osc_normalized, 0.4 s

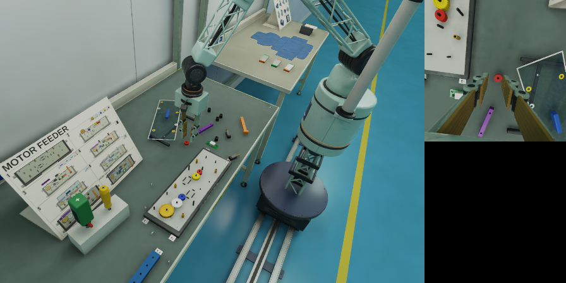R 573 588 867, -1 0 -100, 100 0 -1, 35. Base. Camera 113 1393 1705, 28 -68 -68, -86 -49 13

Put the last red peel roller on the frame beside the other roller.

[0.023, -0.029, -0.077, 0.000, 0.000, 0.000, 0.60, 0.000, 0.000, 0.000]
